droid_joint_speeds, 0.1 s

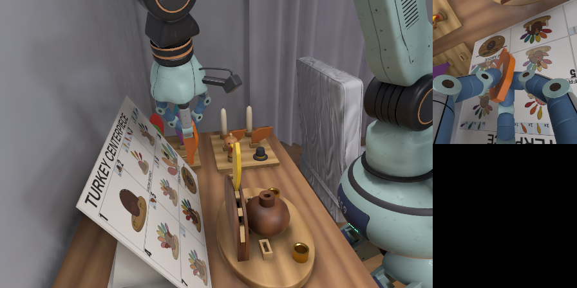R joints -19 12 89 -22 80 -9, 440 66 259, -4 -34 -94, 82 53 -23, 3, tips 0 -12 146, 5 6 144, -6 5 144. Torso joints 202. Base. Camera 427 559 481, -7 -88 -47, -99 11 -6

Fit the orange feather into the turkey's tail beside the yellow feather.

[-0.49, 0.23, -0.26, -0.12, 0.32, 1.16, 1.00, 0.000, 0.000, 0.000, 0.000, 0.000, 0.000, 0.000, 0.000, 0.000, 0.000, 0.000, 0.000, 0.00]
